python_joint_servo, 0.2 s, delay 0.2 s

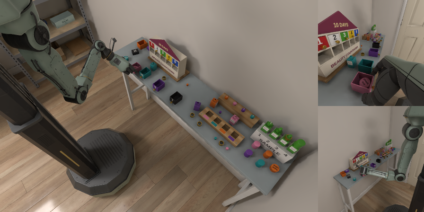R joints -37 0 104 -48 -99 127, 522 106 34, 53 1 -85, 2 -100 0, 38, tips 19 17 149, 20 96 150, 8 52 89, -14 48 79. Torso joints 689. Base. Camera 72 -767 1008, 34 44 -83, 77 -63 -2
arm.servo_j([-0.645, -0.005, 1.807, -0.842, -1.732, 2.215])
arm.gripper.move(0.038)
arm.move_thumb(0.019, 0.017, 0.149)
arm.move_index(0.020, 0.096, 0.150)
arm.move_middle(0.008, 0.052, 0.089)
arm.move_ring(-0.014, 0.048, 0.079)
torso.move(0.689)
base.move(0.000, 0.000, 0.000)

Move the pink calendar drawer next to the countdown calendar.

arm.servo_j([-0.644, -0.005, 1.806, -0.842, -1.731, 2.214])
arm.gripper.move(0.030)
arm.move_thumb(0.019, 0.022, 0.149)
arm.move_index(0.019, 0.089, 0.150)
arm.move_middle(0.008, 0.053, 0.089)
arm.move_ring(-0.014, 0.049, 0.079)
